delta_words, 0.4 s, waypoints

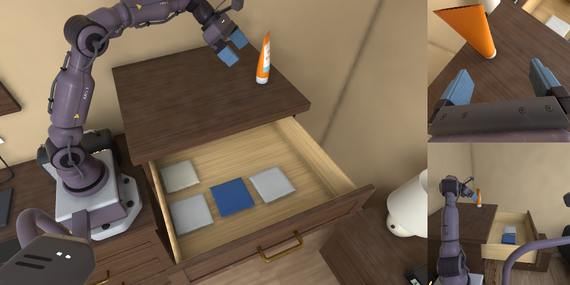R 51 381 691, 66 71 -25, -34 -2 -94, 94. Camera 1668, -3 75 66, 100 4 0

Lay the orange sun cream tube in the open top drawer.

R right 19 down 17 away 22 cw 2 tipright 2
